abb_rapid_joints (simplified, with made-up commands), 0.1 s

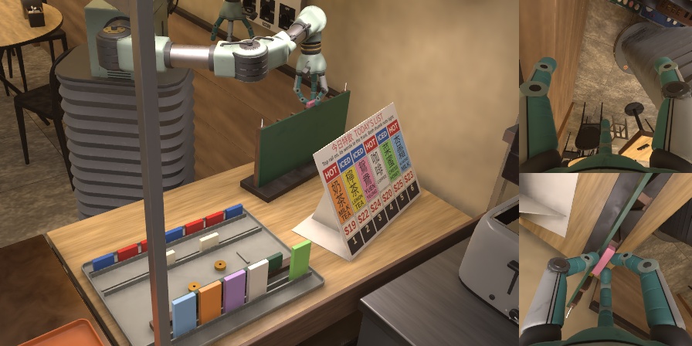R joints 91 11 -82 74 -143 124 59, 588 -42 237, 12 -9 -99, -76 64 -15, 19, tips 0 -19 146, 14 9 145, -14 9 145. L joints -25 130 35 142 -86 76 -45, 299 263 288, 0 0 -100, 0 -100 0, 142, tips 0 82 147, 71 -41 147, -71 -41 147. Torso joints 455. Base. Camera 525 -1626 974, -5 84 -54, 100 9 5
T_ROB_R: MoveAbsJ [91.3,10.7,-81.8,74.1,-142.9,123.8,58.8], v10, fine, tool0;
T_ROB_R: g_MoveTo 18.7;
T_ROB_R: Set_thumb [0.0,-19.2,146.1];
T_ROB_R: Set_index [13.9,8.8,145.4];
T_ROB_R: Set_middle [-14.0,8.7,145.3];
T_ROB_L: MoveAbsJ [-25.1,129.8,34.6,142.1,-85.7,76.0,-44.6], v10, fine, tool0;
T_ROB_L: g_MoveTo 142.1;
T_ROB_L: Set_thumb [0.0,82.0,146.6];
T_ROB_L: Set_index [71.1,-41.0,146.5];
T_ROB_L: Set_middle [-71.1,-41.0,146.5];
Set_torso [455.3];
Set_base [0.0,0.0,0.0];

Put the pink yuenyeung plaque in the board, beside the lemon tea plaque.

T_ROB_R: g_MoveTo 29.5;
T_ROB_R: Set_thumb [0.0,-21.5,146.1];
T_ROB_R: Set_index [19.5,11.2,147.0];
T_ROB_R: Set_middle [-19.7,11.2,146.8];
